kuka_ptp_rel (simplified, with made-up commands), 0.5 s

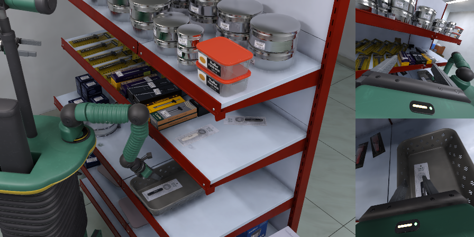R joints 96 74 6 128 145 52 -20, 200 -531 119, 50 -41 -76, -70 -71 -8, 50. L joints 48 9 25 116 73 94 56, 430 94 685, 18 -97 -15, -98 -19 2, 110. Torso joints 706. Base. Camera -1471 -877 1709, 80 11 -59, 13 -99 0

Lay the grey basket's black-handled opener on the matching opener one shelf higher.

R: PTP_REL {A1 -2.71, A2 12.83, A3 0.06, A4 -7.69, A5 9.21, A6 9.90, A7 -3.87}
L: PTP_REL {A1 0.03, A2 -0.01, A3 -0.02, A4 0.01, A5 -0.02, A6 0.05, A7 -0.03}
